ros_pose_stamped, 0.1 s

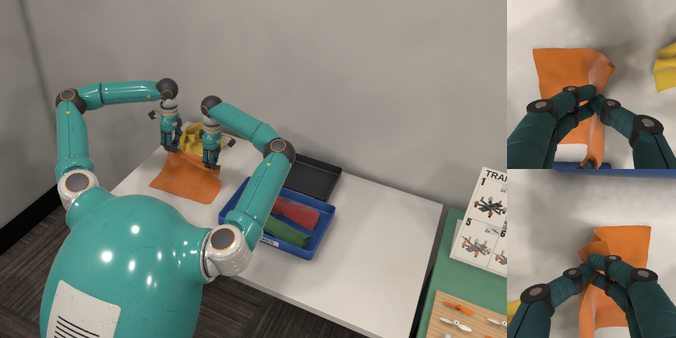R 522 40 95, 0 -1 -100, -100 -7 0, 0, tips 0 -6 145, 12 4 146, -12 4 147. L 516 195 116, 1 -3 -100, 100 -3 1, 0, tips 0 7 145, 12 -3 147, -12 -3 146. Base. Camera -632 -590 1163, 71 29 -64, 42 -91 5
right_pose: {position: {x: 0.5219, y: 0.0397, z: 0.0948}, orientation: {x: 0.731, y: -0.683, z: 0.003, w: 0.003}}
right_gripper: {position: 0.0000}
right_thumb: {thumb_x: 0.0000, thumb_y: -0.0059, thumb_z: 0.1451}
right_index: {index_x: 0.0115, index_y: 0.0037, index_z: 0.1464}
right_middle: {middle_x: -0.0115, middle_y: 0.0043, middle_z: 0.1473}
left_pose: {position: {x: 0.5164, y: 0.1948, z: 0.1161}, orientation: {x: 0.719, y: 0.695, z: -0.006, w: 0.014}}
left_gripper: {position: 0.0000}
left_thumb: {thumb_x: 0.0000, thumb_y: 0.0067, thumb_z: 0.1452}
left_index: {index_x: 0.0115, index_y: -0.0029, index_z: 0.1465}
left_middle: {middle_x: -0.0115, middle_y: -0.0030, middle_z: 0.1460}
base: {forward: 0.0000, left: 0.0000, turn_left: 0.000}

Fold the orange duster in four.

right_pose: {position: {x: 0.5289, y: 0.0393, z: 0.0858}, orientation: {x: 0.728, y: -0.686, z: 0.000, w: 0.003}}
right_thumb: {thumb_x: 0.0000, thumb_y: 0.0197, thumb_z: 0.1287}
right_index: {index_x: 0.0115, index_y: -0.0157, index_z: 0.1351}
right_middle: {middle_x: -0.0115, middle_y: -0.0190, middle_z: 0.1343}
left_pose: {position: {x: 0.5236, y: 0.1958, z: 0.1071}, orientation: {x: 0.719, y: 0.695, z: -0.005, w: 0.015}}
left_thumb: {thumb_x: 0.0000, thumb_y: -0.0188, thumb_z: 0.1296}
left_index: {index_x: 0.0115, index_y: 0.0176, index_z: 0.1351}
left_middle: {middle_x: -0.0115, middle_y: 0.0154, middle_z: 0.1356}
base: {forward: -0.0001, left: 0.0001, turn_left: 0.000}
